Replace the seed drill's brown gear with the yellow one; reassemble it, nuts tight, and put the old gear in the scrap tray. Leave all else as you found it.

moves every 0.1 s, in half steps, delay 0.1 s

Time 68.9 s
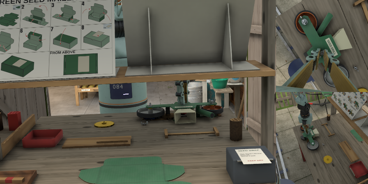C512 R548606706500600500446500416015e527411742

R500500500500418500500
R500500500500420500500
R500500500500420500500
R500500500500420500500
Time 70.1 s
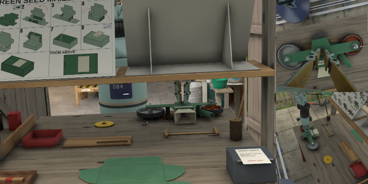C512 R547606706500600499596500473015e528410742

R500500498500420500500
R500500498498420500500
R500500498498420500500
R500500498500420500500
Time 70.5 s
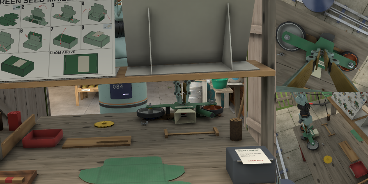C512 R547606706500600500594500534015e527411742

R500500498500420500500
R500500498500420500500
R502500500498422500500
R502500500498422500500
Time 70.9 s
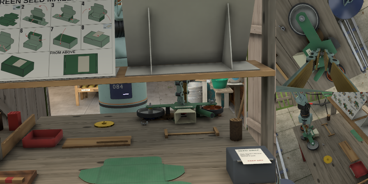C512 R547606706500600500556500583015e527411742

R502500500500420498500
R500500498500420500500
R500500500500420500500
R502500500500420500500
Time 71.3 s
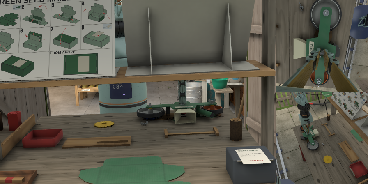C512 R547606706500600500497500600015e527410742

R502500500500420498500
R502500500500420500500
R500500500500420500500
R502500500500420500500
